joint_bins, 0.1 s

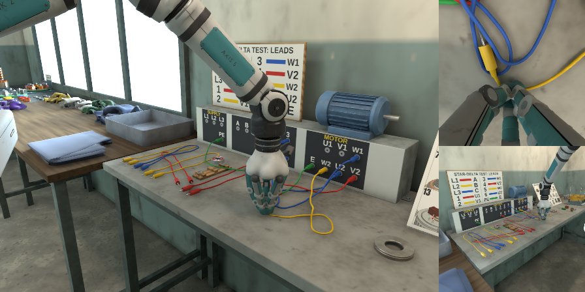R joints 7 56 79 0 44 115, 688 -76 20, 1 0 -100, -53 -85 0, 0, tips 0 -7 148, 8 -3 151, 3 6 150, -7 5 151, -10 -4 149. Torso joints 702. Camera 290 -667 403, 40 86 -31, 91 -42 -1

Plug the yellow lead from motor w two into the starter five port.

128 128 128 128 128 128 46 128 128 128 128 128 128 128 128 128 128 128 128 128 128 128 128
